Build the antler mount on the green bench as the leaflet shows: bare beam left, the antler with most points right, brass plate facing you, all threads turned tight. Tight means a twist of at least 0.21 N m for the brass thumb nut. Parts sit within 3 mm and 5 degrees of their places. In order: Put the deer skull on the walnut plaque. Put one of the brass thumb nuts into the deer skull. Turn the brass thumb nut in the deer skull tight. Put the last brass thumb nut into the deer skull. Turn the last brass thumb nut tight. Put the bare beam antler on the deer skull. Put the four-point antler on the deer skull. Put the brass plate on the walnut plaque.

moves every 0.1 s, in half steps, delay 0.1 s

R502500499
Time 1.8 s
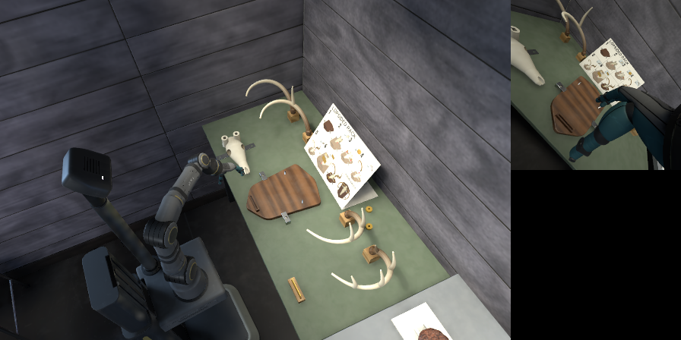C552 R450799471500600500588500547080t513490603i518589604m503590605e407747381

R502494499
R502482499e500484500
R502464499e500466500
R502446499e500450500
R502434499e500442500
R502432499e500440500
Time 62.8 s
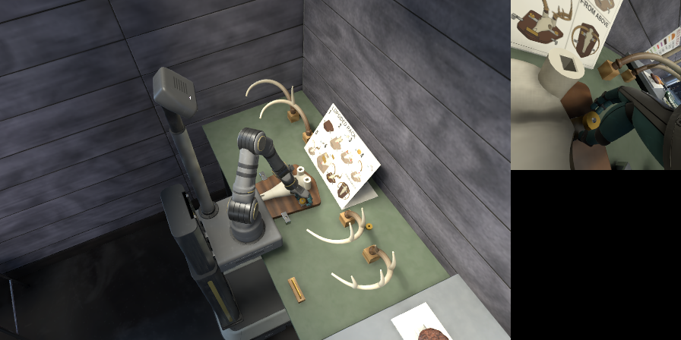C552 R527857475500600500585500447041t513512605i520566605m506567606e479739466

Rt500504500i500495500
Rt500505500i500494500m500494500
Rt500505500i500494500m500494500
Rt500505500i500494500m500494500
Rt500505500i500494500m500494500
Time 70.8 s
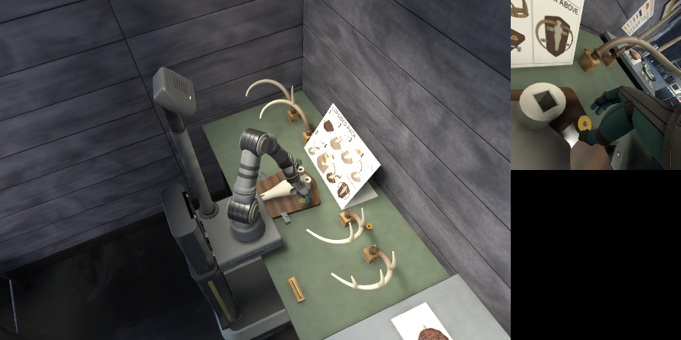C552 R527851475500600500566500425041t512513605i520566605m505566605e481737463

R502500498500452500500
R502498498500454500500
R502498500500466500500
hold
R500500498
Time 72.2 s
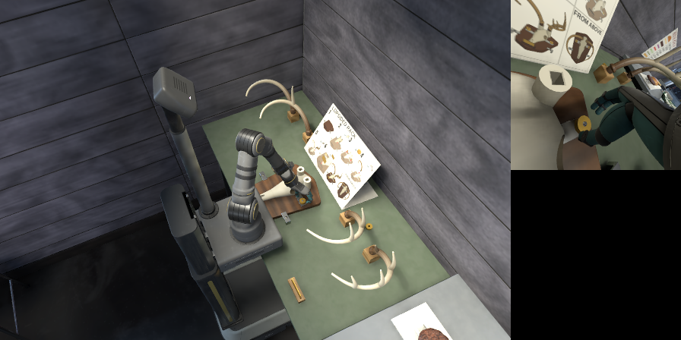C552 R527851475500600500584500446041t512512605i520566605m505566605e479735461

R502534498
R500536498
R500528500
hold
hold
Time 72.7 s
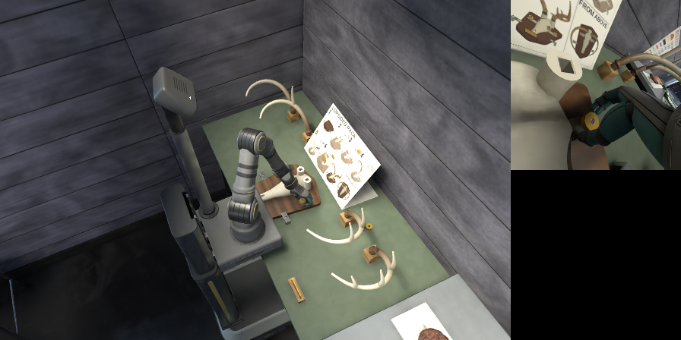C552 R527857475500600500584500446041t512512605i520566605m505566605e479738465

hold
R502500498
hold
Rt500504500i500498500m500497500
Rt500506500i500495500m500495500
hold
Rt500505500i500496500m500495500
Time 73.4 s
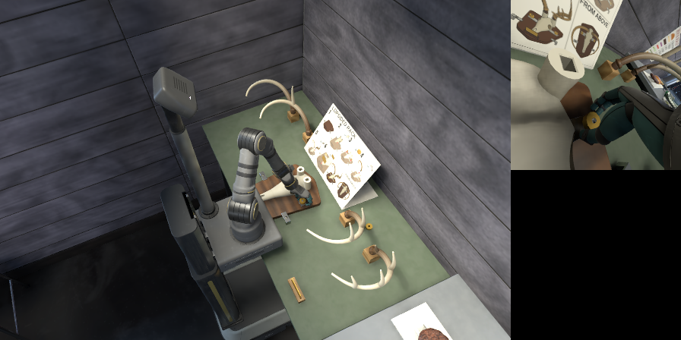C552 R527857475500600500584500446035t512516605i520564605m505563605e479739466

Rt500505500i500496500m500495500
Rt500500499i500496500m500495500
Ri500496500m500495500
Rt500499500i500496500m500495500
Ri500496500m500500499
Ri500496500m500501499
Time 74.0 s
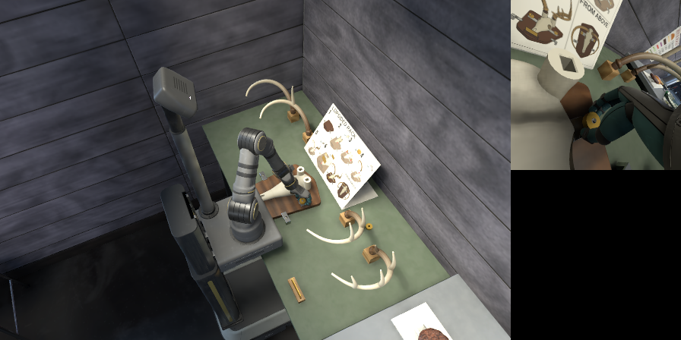C552 R527857475500600500584500446027t512517605i520555605m505556605e480739466

Ri500496500m500501500
Rt500502500i500501500
Rt501511498i500497499m500496499
Rt501516496i499494498m500493497
hold
Rt501516496i499492498m499493498
Rt501518495i499491497m499491497
Rt502520494i499490497
Rt502522493i498489496m500489496
Ri498489497
Rt502523493
Rm499489496
R500498498502504500500t502524492i498488496
R500498498502510500500t502525492
R501498496500514500500t502526491m500488495
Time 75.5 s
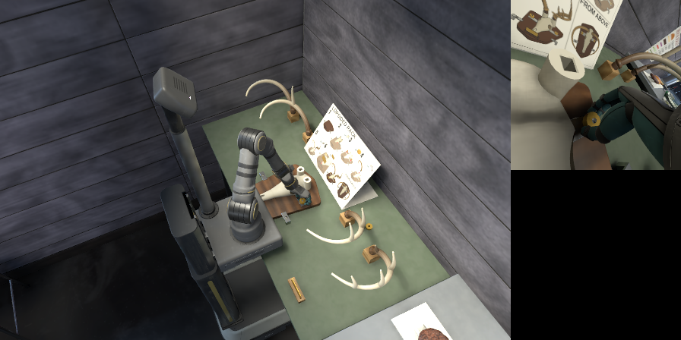C552 R527857475500600500584500446022t513520604i520553605m505555605e480739466

R501498496500516500500
R501498496500516502500t503527490i498487495m499487494
R501498496500516502500t503529489i498486495m499486494
R501498496500516502500t504529489
R499498496500518500500
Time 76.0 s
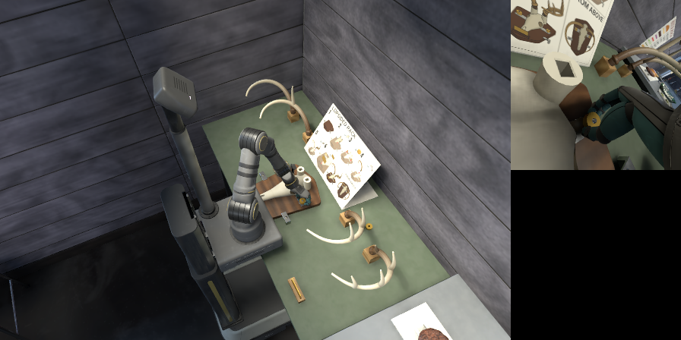C552 R527857475500600501579501438021t511520604i520553605m505556605e481739466

R499498496500518500500
R498498498500518500500
R499498496500518500500
R499498496500516500500
R499498496500516500500t507529489
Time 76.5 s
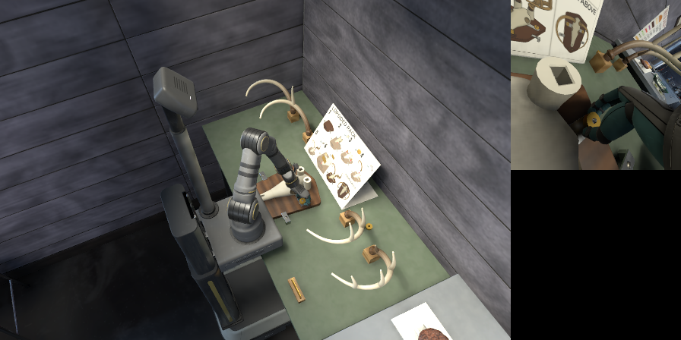C552 R527857475500600500572500430021t510520604i520553605m506556605e482740467

R499498496500516500500
hold
Rt509529489m498485493
hold
hold
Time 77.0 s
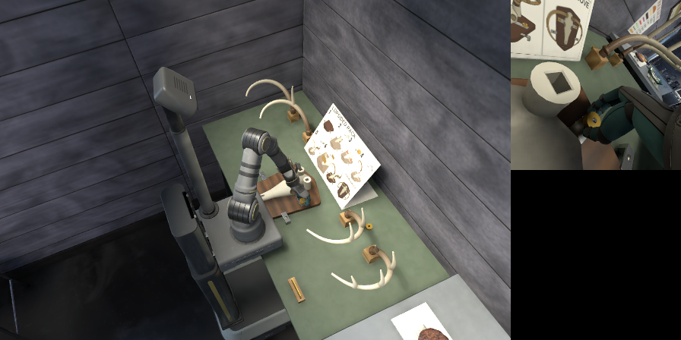C552 R527857475500600500565500424021t509521604i521552605m506556605e483741467

R500498498500500500500
Rt511529489
hold
hold
R500500498500500500500
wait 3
Rt510528490m500486495
Rt505514497i498493498m500493498
Rt500499500i500501500m500499500
Rm500501500
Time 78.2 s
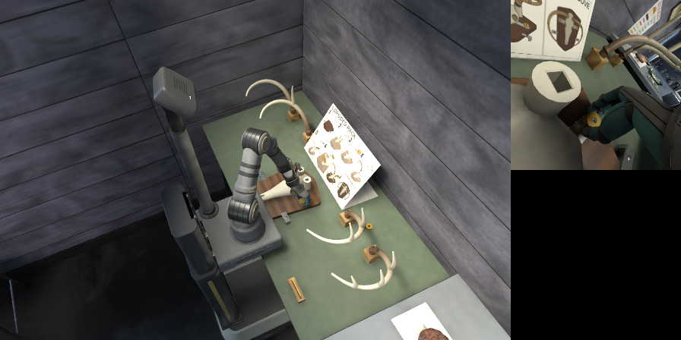C552 R527857475500600500566500425022t510520604i521553605m504556605e483741467

Rt500499500i500502500m500502500
Rt501499500i500502500m500502500
Rt501497500i500503500m500503500
Rt502492500i500511500m500509500
Rt502493500i499511500m501508500
Rt502496500i499508500
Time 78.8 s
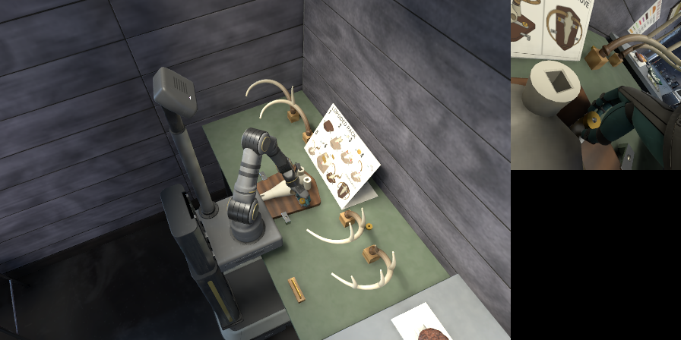C552 R527857475500600500566500425031t510516604i521559605m504561605e483741467

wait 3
Rt501501500
hold
hold
Rt500504500i500496500m500496500
Rt500505500i500495500m500495500
Rt500505500i500495500m500495500
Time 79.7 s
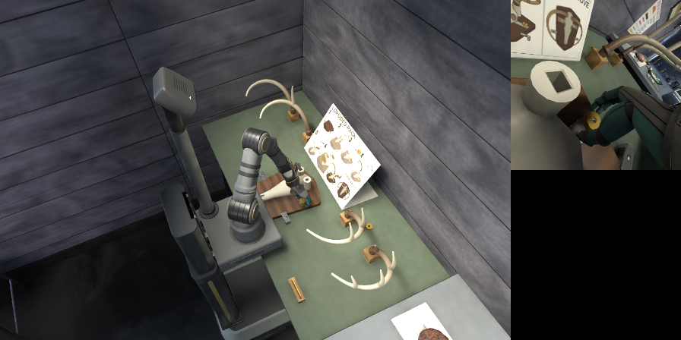C552 R527857475500600500566500425038t513514604i520565605m505565605e483741467

Rt500504500i500495500m500495500
Rt500504500i500495500m500495500
Rt500504500i500495500m500495500
Rt500501500i500495500m500494500
Rt500499500i500494500m500499500
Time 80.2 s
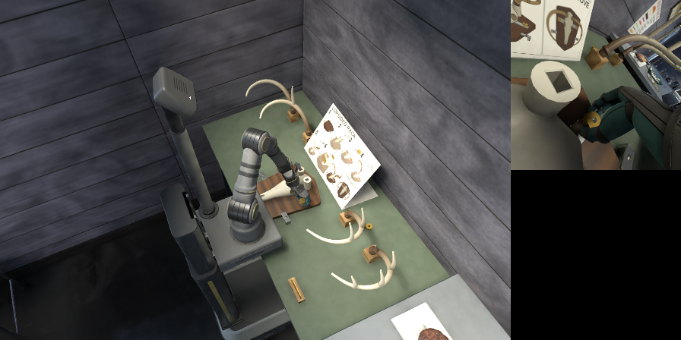C552 R527857475500600500566500425026t513518605i520557605m505558606e483741467

Ri500494500
Rt500508498i499497499m500495498
Rt502521495i498493497m500490496
Rt503530490i498488495m499485494
Rt502523493i498490496m499488495
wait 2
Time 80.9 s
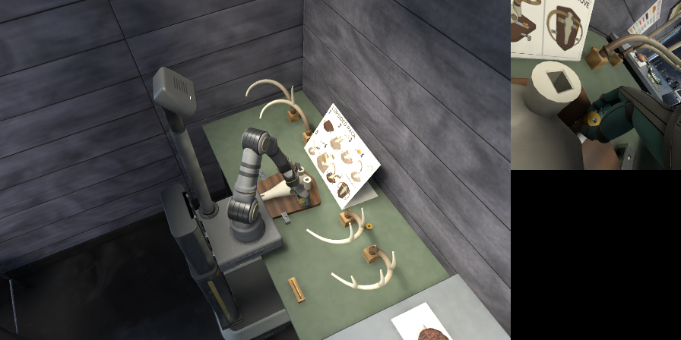C552 R527857475500600500566500425021t514521604i520554605m504556605e483741467

hold
R501498496500506500500t501524491i499488496m500487494
R499496494500514502500t501527490i498487496m500485494
R499496494500518502500t501530488i498485495m500484493
R499496494500518502500i498486495
R499498494500518500500
R497498493500518500500
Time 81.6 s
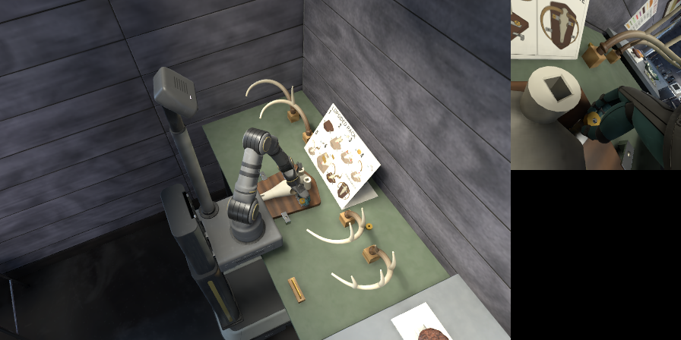C552 R527857475500600500560500420021t513521604i520553605m504556605e484741467

R497498493500518500500
R497498493500518500500
R497498493500518500500
R497498493500518500500
R497498493500518500500
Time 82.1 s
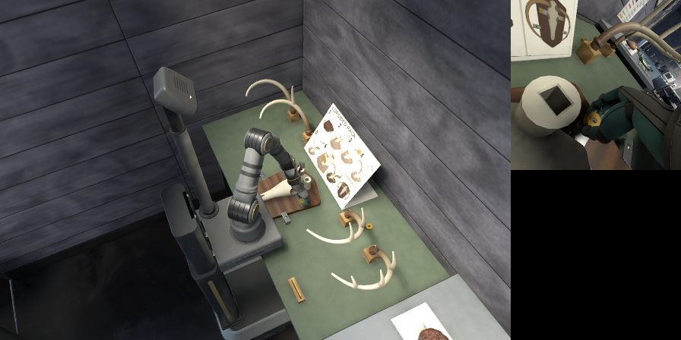C552 R528857475500600501550501414020t511521604i521552605m505556605e485742468

R497498493500518500500t505530487
R497498493500518500500
R497498493500516502500
R497496493498514502500
R497496493500512502500t507530488
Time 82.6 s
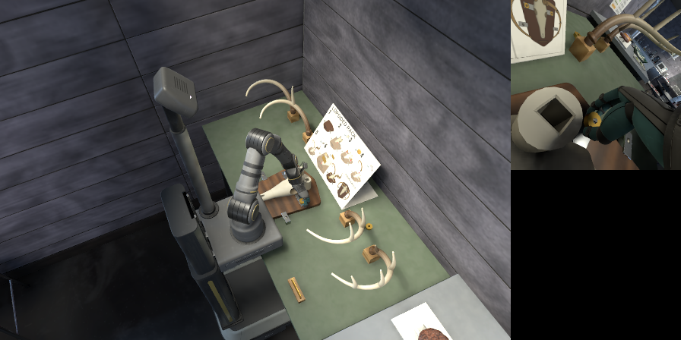C552 R528857475500600501542501409020t510521604i521552605m505556605e486743468

hold
R495498493500508500500
R495498493500508500500t508531488
hold
R495498493500506500500
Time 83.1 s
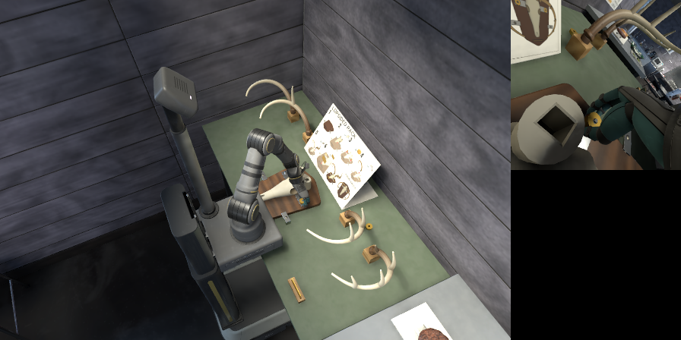C552 R528857475500600501537501407020t510521604i521551605m505556605e487743468

Rt509531487
hold
hold
R498498498500500500500
hold
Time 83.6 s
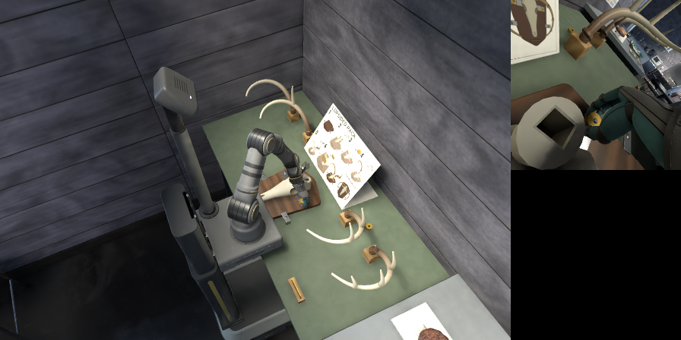C552 R528857475500600501536501407020t512521604i521551604m505556605e487743468

hold
hold
R500498498500500500500
hold
hold
hold
R500498498500500500500
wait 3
Rt506525491i497491496m500486494
Rt503510498i499496499m500494498
Rt500499500i500501500m500501500
Rt500499500
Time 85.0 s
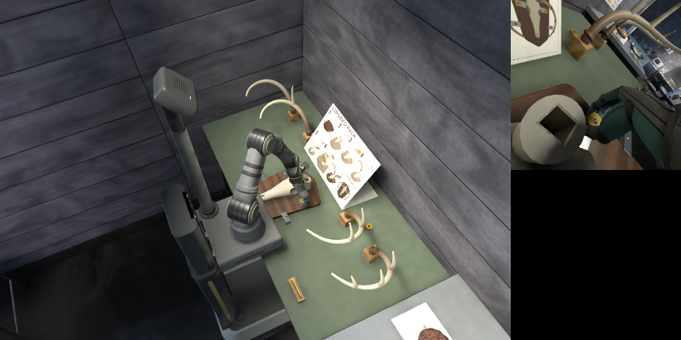C552 R528857475500600501537501407021t512521604i521552605m505557606e487744468

Rt500499500i500502500m500502500
Rt500499500i500502500m500502500
Rt501496500i500506500m500505500
Rt501491500i500513500m500508500
Rt501493500i499511500
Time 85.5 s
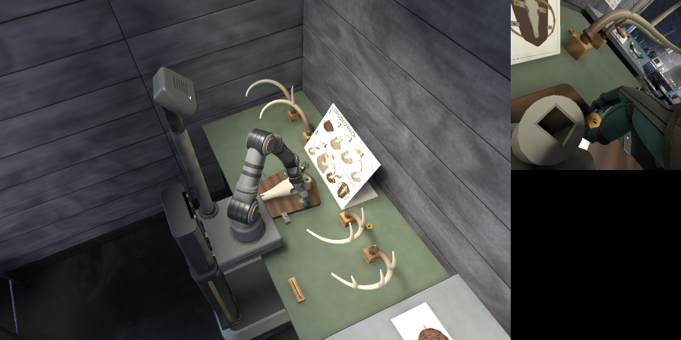C552 R528857475500600501537501407029t512517604i521557605m505561606e487743468

Rt500496500
Rm500501499
Rt500501500
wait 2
R503454495500506502500t500498500i500502500m500502500
R513412487502508502500
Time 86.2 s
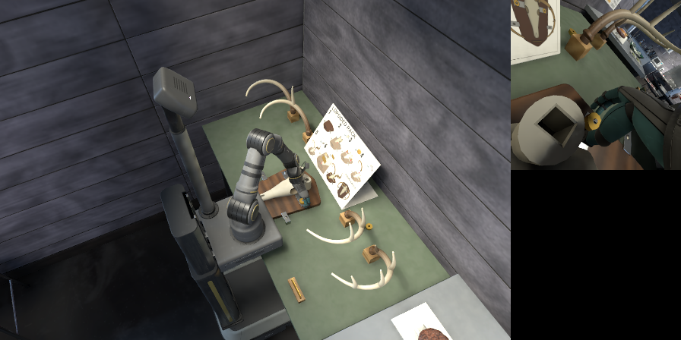C552 R528856475500600501536501407042t513512604i520567605m505567605e487743468

R544388475505508505500
R578394462508504508500
R609410452508502508500
R627424446508500508500
R632432439
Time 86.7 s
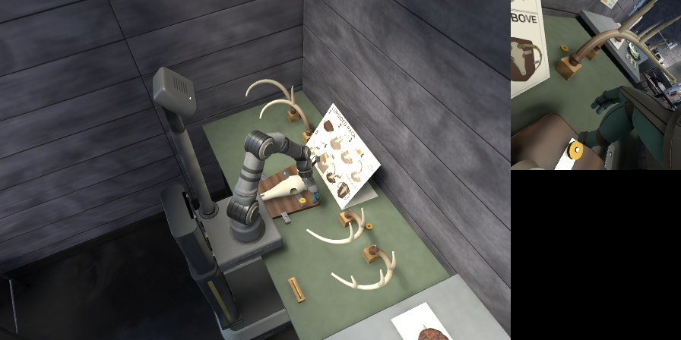C552 R539839470496600505533506406045t513510604i520568605m505568605e487735457

R635438437503498503500
R635444434
R635448434500498500500
R636454430498498500500
R635458427495498497500
